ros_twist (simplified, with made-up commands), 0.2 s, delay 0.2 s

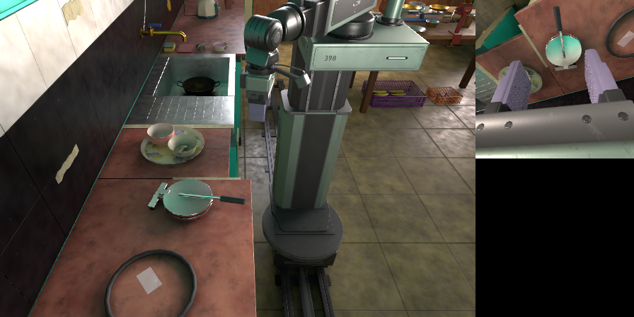R 396 -296 424, 0 0 -100, 97 -24 0, 65. Base. Camera 1083 -351 840, -76 0 -65, 0 100 0

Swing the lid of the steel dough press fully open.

twist: {linear: {x: 0.000, y: 0.000, z: -0.103}, angular: {x: 0.00, y: 0.00, z: 0.00}}
gripper: {position: 0.065}
cmd_vel: {linear: {x: 0.000, y: 0.000}, angular: {z: 0.00}}
